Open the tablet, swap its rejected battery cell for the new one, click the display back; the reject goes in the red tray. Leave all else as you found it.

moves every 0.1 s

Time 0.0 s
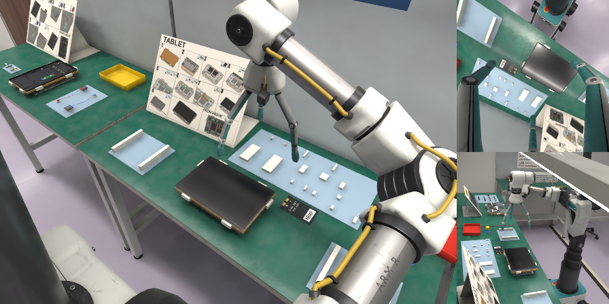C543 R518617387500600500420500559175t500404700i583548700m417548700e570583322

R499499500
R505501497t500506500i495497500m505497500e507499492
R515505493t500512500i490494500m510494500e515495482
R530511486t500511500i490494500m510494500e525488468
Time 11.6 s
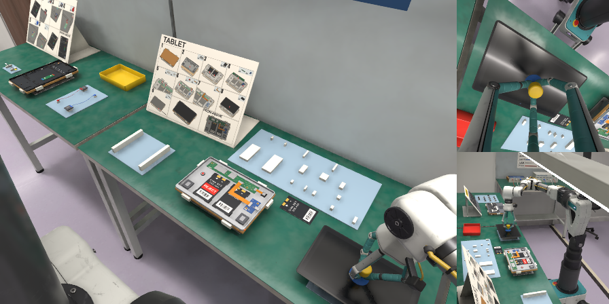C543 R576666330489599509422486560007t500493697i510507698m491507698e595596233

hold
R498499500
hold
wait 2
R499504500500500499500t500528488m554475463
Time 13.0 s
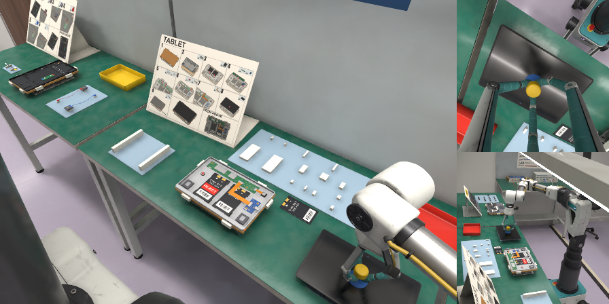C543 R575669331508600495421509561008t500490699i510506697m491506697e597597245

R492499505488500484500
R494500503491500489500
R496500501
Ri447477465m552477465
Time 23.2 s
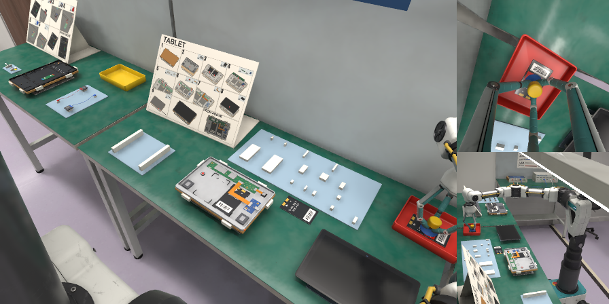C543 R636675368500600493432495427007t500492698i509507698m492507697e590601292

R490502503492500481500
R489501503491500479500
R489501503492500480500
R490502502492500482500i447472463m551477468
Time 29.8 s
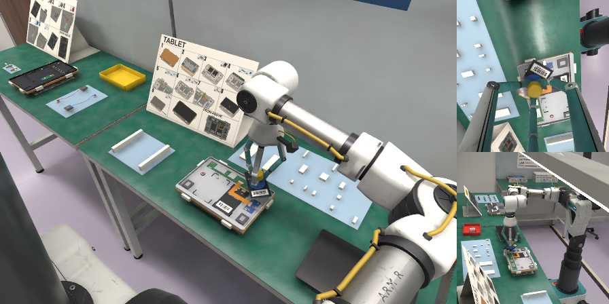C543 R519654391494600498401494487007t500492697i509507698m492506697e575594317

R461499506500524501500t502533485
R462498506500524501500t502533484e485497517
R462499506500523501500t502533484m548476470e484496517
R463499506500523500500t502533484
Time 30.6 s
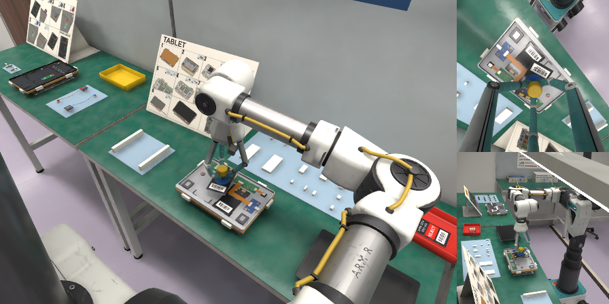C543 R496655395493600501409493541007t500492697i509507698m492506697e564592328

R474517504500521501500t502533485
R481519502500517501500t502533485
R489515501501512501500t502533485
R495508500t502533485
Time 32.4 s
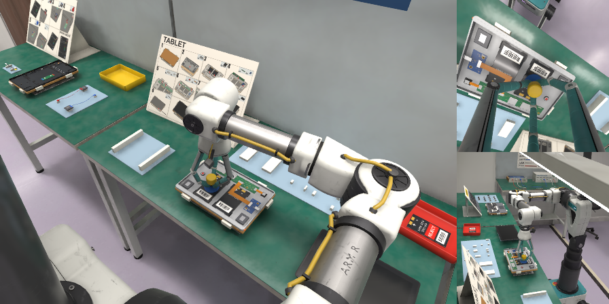C543 R489664396493600504421492561007t500492698i509507698m492506697e561598330

R495504495511500490500t502532485
R494502493515500487500t502532485
R493502492517500486500t502532485e498489502
R493502492517500486500t502532485i447471461m549477470
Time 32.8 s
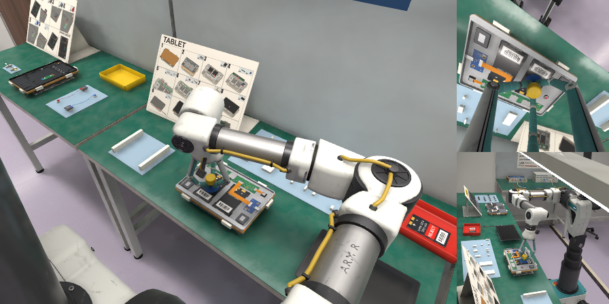C543 R489664395503599516420493560008t500492697i509507697m491506698e561595331

R493502493515500488500t502532485m550477469
R495503495510500492500t502532486
R496504497t502532485
Rt502532486
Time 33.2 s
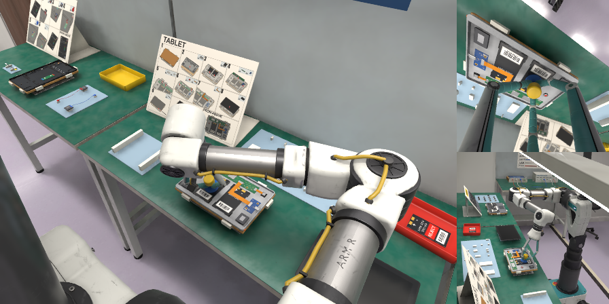C543 R488663394514594531419493558008t500492697i508507696m490506698e560593332

Rt502532485
Rt502532485m551477468
Rt502532485i449470462
R498501500t502532485
R498497500t502532485
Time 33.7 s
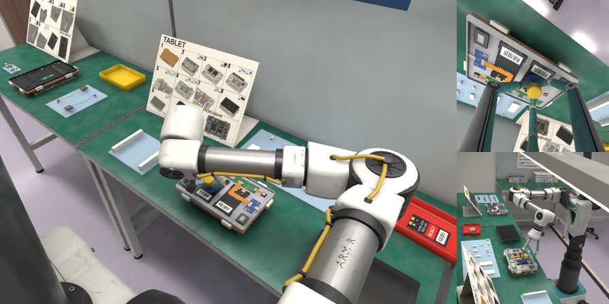C543 R488663394514594532419493558008t500492697i508507697m490506698e560593332

R500489498t502532485
R503479496t501532485
R515473488499501500500t501532485
R531474477497501502500t501532486
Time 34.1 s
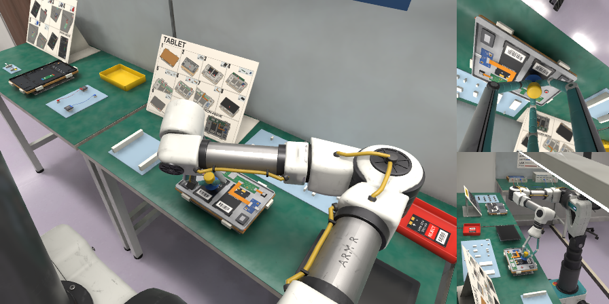C543 R489658393515594531419493558008t500492697i508507697m490506698e561590330

R545481467495500503500t501532486m551478468
R554489461495500504500t501532485
R557495458495500504500t501532485e549500441
R557498457495500503500t501532485
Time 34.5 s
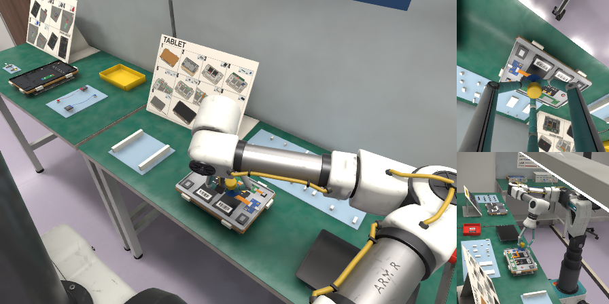C543 R503654383511596527419493559008t500492697i508507697m490506698e577589315

R557498457494500503500t501531486i449470463
R557498458494500503500t501531486m552478467
R557498458494500504500t501532486
R557499458494500504500t501532486
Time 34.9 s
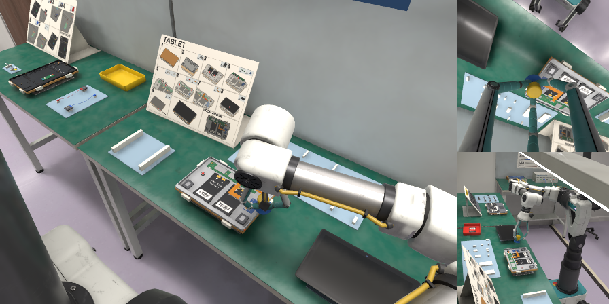C543 R525654367507598521420493559007t500492697i509507697m491506698e590590293

R557499457494500503500t501532486
R557498458494501503500t501531486e517501427
R557498458494501503500t501531486e512501428
R557498458495501503500t501532486e507501429
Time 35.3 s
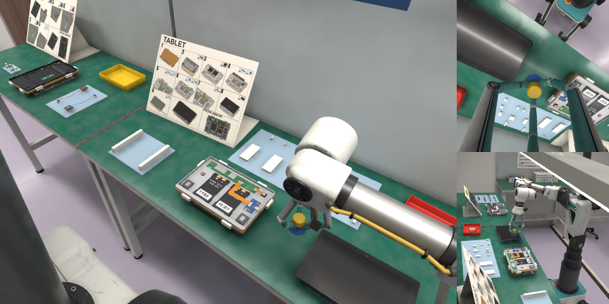C543 R544654353502599515420493560007t500492697i509507697m491506698e597591268

R557498458495500503500t501532486i449470463e503502431
R558499458494500503500t501532486e500504435
R556504459494500504500t501531485e496503443
R552514461494500504500t501531485
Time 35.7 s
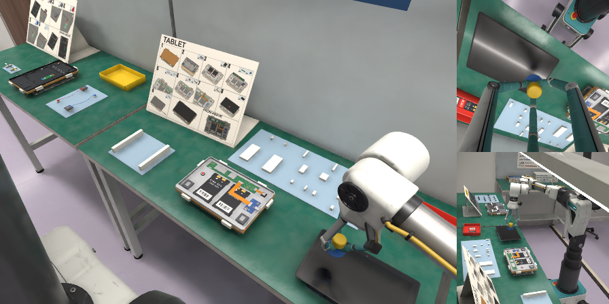C543 R564654339498600509421493560007t500492697i509507697m491506698e597592247

R542523469494500503500t501532485
R527529480496500502500t501532485
R514526490497500501500t501532485m552478466
R505516496t501531485
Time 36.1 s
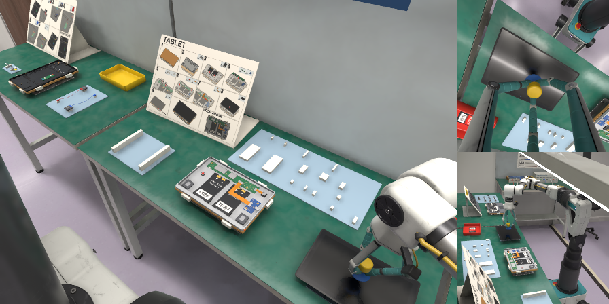C543 R575662330494600504421493561007t500492697i509507697m491506698e596595237

Rt501531485
Rt501532486i449470464
R498499500t501532486
hold
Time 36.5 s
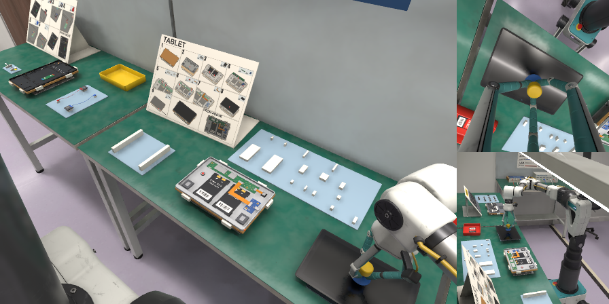C543 R576664330494600503421493561007t500492697i509507697m491506698e596595237

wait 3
R498498500
hold
Rt501531486m552478466
hold
hold
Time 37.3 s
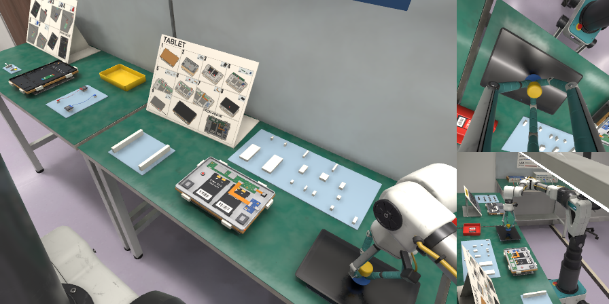C543 R576664330494600503421493561007t500492697i509507697m491507698e596595237

R498504501501499499500
R498509502503499499500
R498514502503499499500
R499514501
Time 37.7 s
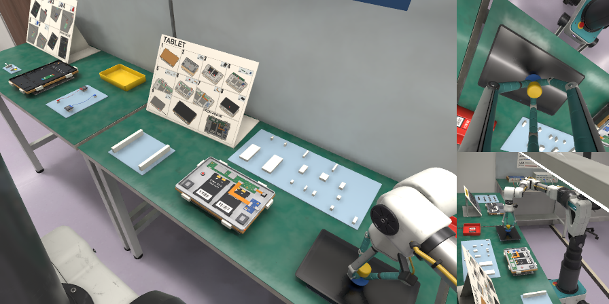C543 R575667330495600505420493560007t500492697i509507697m492507698e596596236

R499512500
R499510500t501531486i449470464
R498507500t501531486
Rt501531486
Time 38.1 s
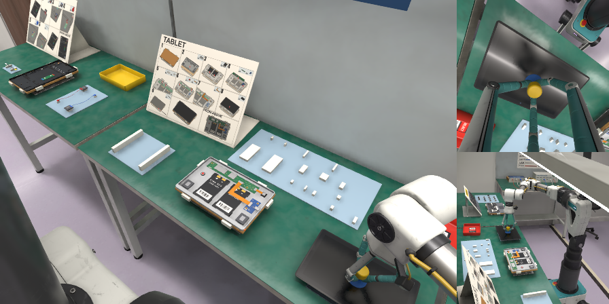C543 R576670331495600506420492560007t500492697i509507697m492507698e596598236

R498501500
R498495500
R497485500
R495473502
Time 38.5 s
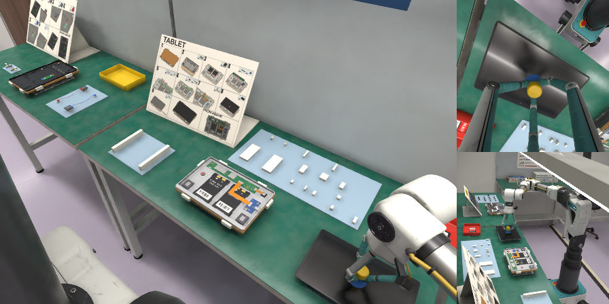C543 R575669331495600506420492560007t500492697i510506697m492507698e596597236

R487461509t501532486
R477456518t501532486m551477466e504484523
R464463529t501532486e505485540
R455474537t501532486i448471464e505487550
